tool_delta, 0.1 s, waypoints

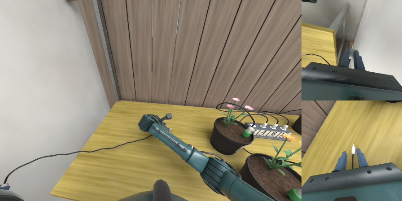R 93 483 408, 53 70 48, 51 19 -84, 30. L -507 440 104, 6 91 42, -99 -1 15, 14. Base. Camera 546, 0 57 82, 100 0 0

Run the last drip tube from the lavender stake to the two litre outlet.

R499500505500500501500 L500500500500501500486 B500500500
